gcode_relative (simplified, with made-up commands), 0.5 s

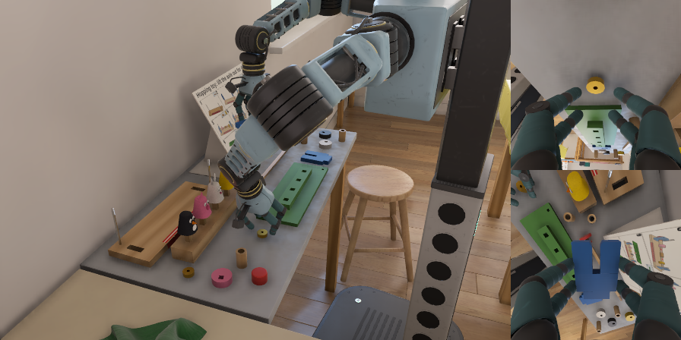R 425 77 197, 0 0 -100, 96 -29 0, 53, tips 19 -34 130, 19 35 131, -19 35 131, -19 -34 131. L 280 280 31, -2 -42 -91, 100 5 -4, 43, tips 19 32 132, 19 -27 131, -19 -27 131, -19 27 131. Base. Camera -160 1012 631, 47 -75 -47, -85 -52 -3

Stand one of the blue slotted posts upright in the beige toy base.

T1 G91 G1 X-19.4 Y45.2 Z-7.7 A11.5 B-0.5 C6.5 S38.0
T2 G91 G1 X30.8 Y1.0 Z81.6 A-4.8 B17.2 C29.2 S26.9
T2 M100 (thumb) 0.0 -8.1 -0.2
T2 M100 (index) 0.0 6.9 0.1
T2 M100 (middle) 0.0 6.9 -0.6
T2 M100 (ring) 0.0 -6.5 -0.9
